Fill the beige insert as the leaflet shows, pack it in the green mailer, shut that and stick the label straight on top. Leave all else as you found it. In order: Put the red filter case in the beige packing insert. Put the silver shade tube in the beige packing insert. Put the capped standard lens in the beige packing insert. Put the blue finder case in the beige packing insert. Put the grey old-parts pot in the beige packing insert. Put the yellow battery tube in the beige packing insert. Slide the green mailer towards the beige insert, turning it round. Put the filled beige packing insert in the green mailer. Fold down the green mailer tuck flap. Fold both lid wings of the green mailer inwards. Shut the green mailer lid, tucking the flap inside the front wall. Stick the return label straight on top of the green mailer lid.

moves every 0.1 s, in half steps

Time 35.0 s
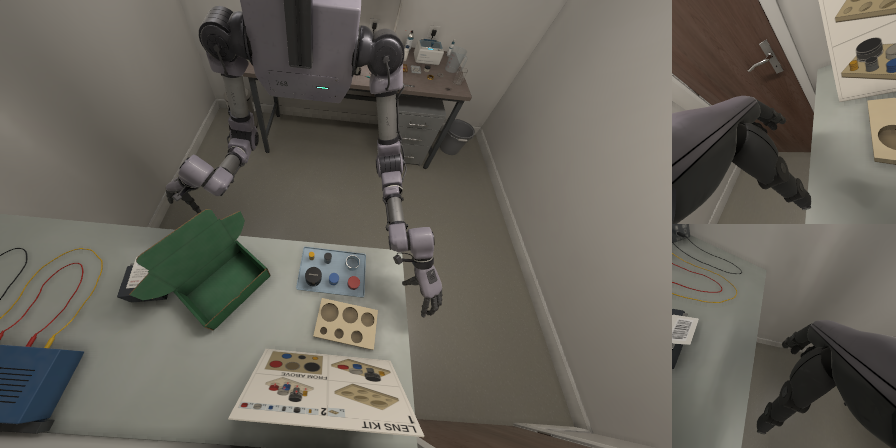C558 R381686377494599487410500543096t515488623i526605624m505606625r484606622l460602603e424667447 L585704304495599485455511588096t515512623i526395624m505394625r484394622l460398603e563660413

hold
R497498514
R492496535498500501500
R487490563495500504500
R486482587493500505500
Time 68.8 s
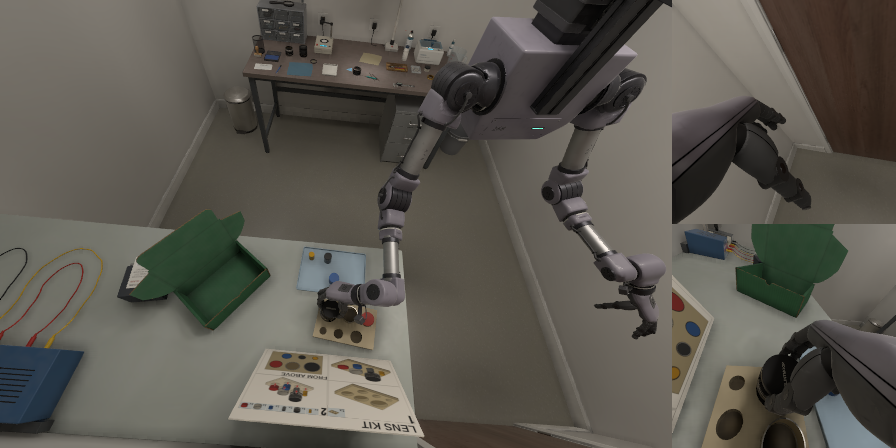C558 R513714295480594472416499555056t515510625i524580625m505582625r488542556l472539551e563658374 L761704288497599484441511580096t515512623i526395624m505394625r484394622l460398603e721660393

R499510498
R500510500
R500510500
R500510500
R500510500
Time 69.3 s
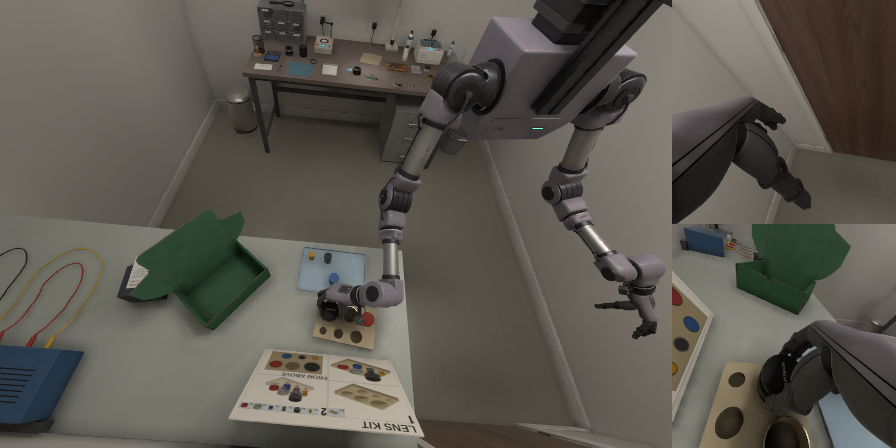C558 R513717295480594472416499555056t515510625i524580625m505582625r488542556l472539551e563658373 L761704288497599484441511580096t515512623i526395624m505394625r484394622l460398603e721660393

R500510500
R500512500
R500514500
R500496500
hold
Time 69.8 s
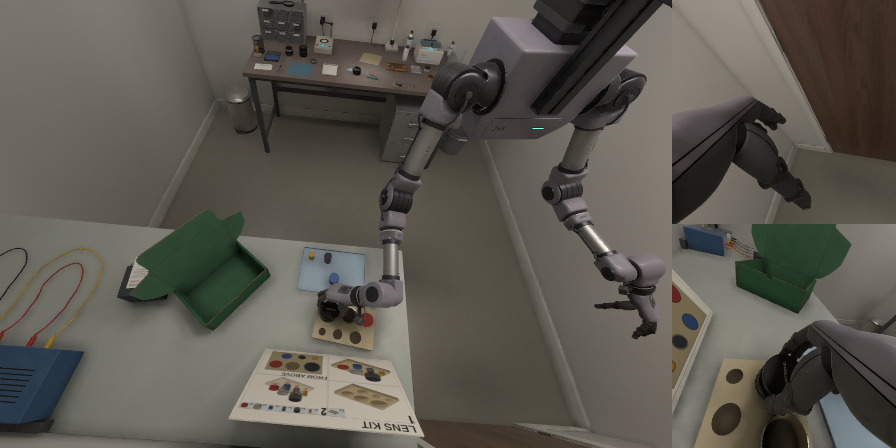C558 R513718295480594472416499555057t514510625i524580625m505582625r488542556l472539551e564658372 L761704289497599484441511580096t515512623i526395624m505394625r484394622l460398603e721660393

hold
R500500500
hold
hold
R500490500t502517498i500494500r500501500l500501500
R500482500
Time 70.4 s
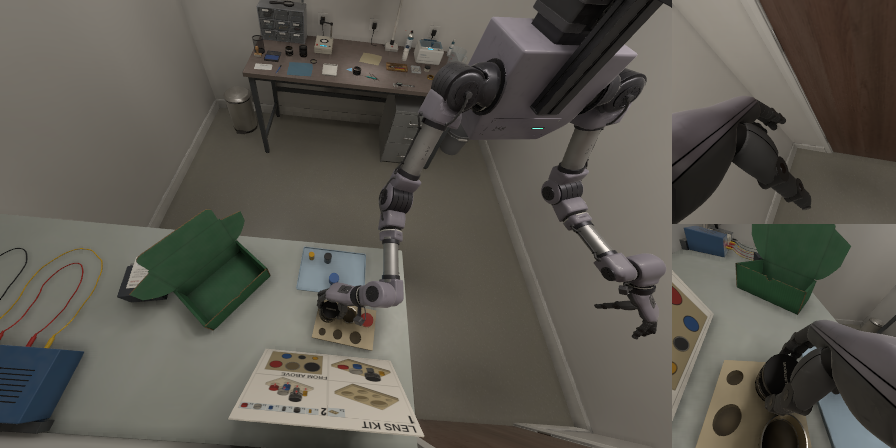C558 R513717295480594472416499555056t515510625i524581625m505582626r488543556l472540551e563658373 L761704288497599484441511580096t515512623i526395624m505394625r484394622l460398603e721660393

R498478501
R500480500499500498500
R500486500
hold
hold
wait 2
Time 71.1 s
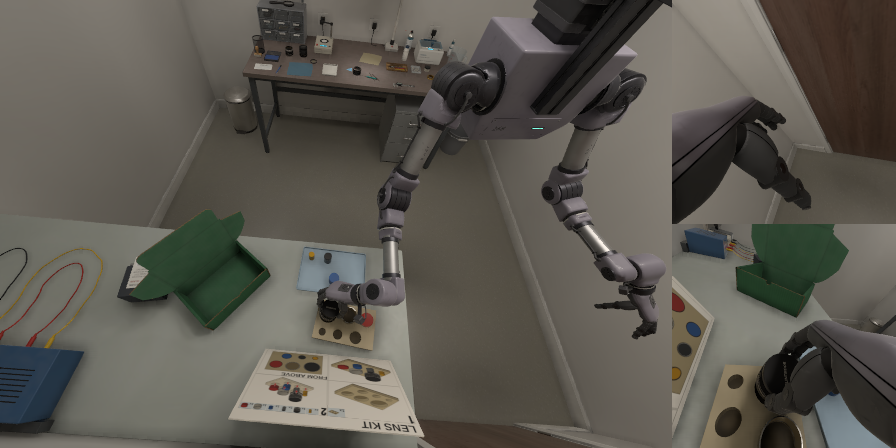C558 R513713295481594471416500555056t515511624i524581626m505583626r488543556l472540551e562658374 L761704288497599484441511580096t515512623i526395624m505394625r484394622l460398603e721660393

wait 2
R498500501
R495502498
R492506496
R494508496
R497510499
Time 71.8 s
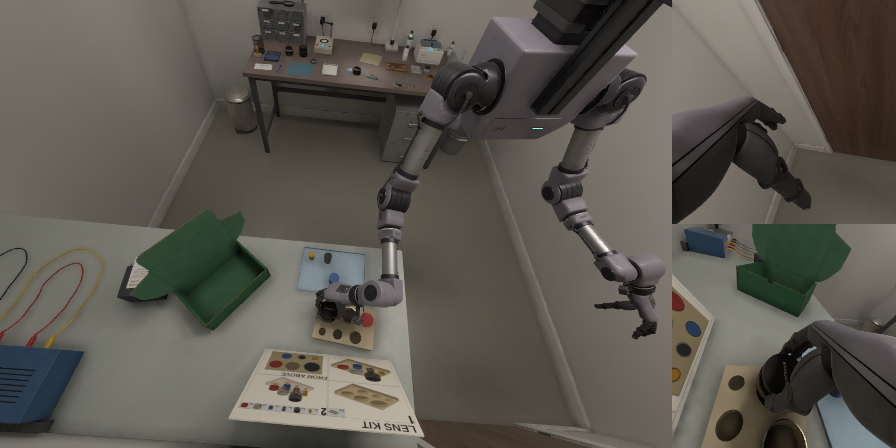C558 R512715295481594471416500555056t515511624i524581626m505583626r488543556l472540551e562658373 L761704288497599484441511580096t515512623i526395624m505394625r484394622l460398603e721660393

R500510500
R499510498
R499510498t501515498
R500510500
R501512502
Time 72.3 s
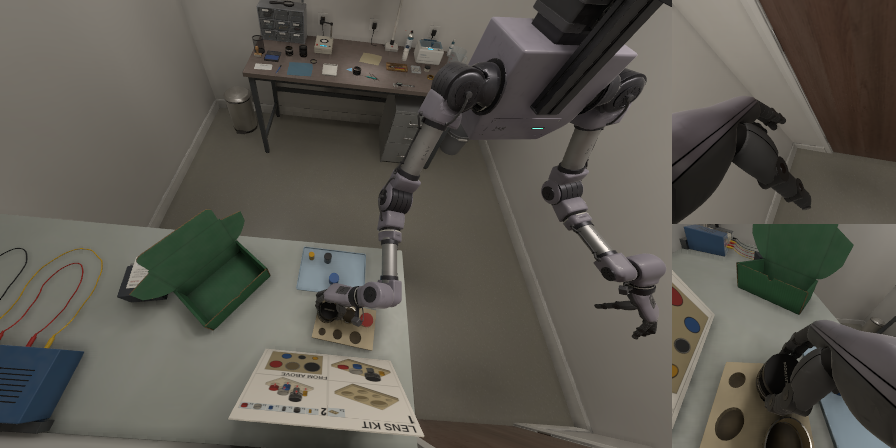C558 R512718294481594471416500555056t515510624i524581626m505582626r488543556l472540551e563658372 L761704288497599484441511580096t515512623i526395624m505394625r484394622l460398603e721660393

R501512502
R500498500
hold
hold
hold
